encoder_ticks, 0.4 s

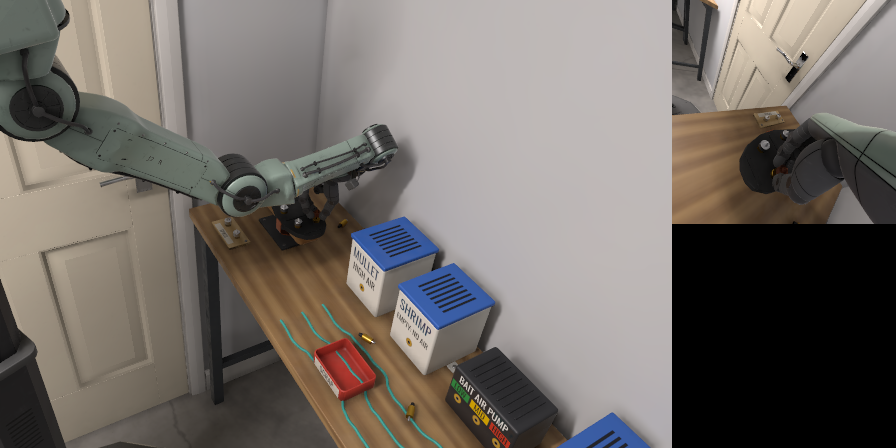R joints 20 45 53 35 -114 -110, 659 -110 127, 0 0 -100, -18 98 0, 9, tips 19 42 148, 31 69 149, 8 71 150, -14 51 67. Torso joints 749. Base. Camera -297 -788 1014, 66 43 -62, 60 -79 9
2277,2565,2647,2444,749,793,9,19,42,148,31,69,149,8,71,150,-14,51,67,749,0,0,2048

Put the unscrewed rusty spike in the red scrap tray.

2291,2527,2748,2476,750,911,0,18,57,143,29,63,147,8,64,147,-14,52,67,749,0,0,2048
